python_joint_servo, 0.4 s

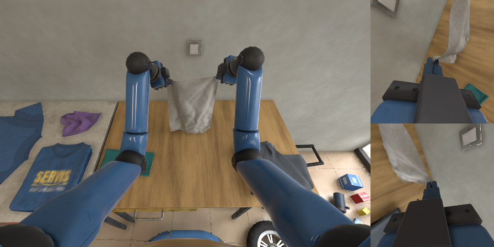R joints -2 41 102 10 -101 -78, 710 -152 1219, 65 20 -73, 76 -14 63, 2. L joints -8 40 99 12 -99 -69, 706 81 1194, 59 -29 -75, -81 -22 -55, 5. Torso joints 737. Base. Head 0 52. Camera 106 -1 1656, 62 0 -79, 0 -100 0
right.servo_j([-0.039, 0.713, 1.785, 0.183, -1.765, -1.359])
right.gripper.move(0.002)
left.servo_j([-0.141, 0.700, 1.725, 0.207, -1.725, -1.196])
left.gripper.move(0.005)
torso.move(0.737)
base.move(0.000, 0.000, 0.000)
head.move(-0.001, 0.902)

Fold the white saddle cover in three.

right.servo_j([-0.026, 0.763, 1.704, 0.183, -1.739, -1.304])
right.gripper.move(0.000)
left.servo_j([-0.162, 0.778, 1.651, 0.119, -1.706, -1.206])
left.gripper.move(0.002)
head.move(-0.003, 0.903)
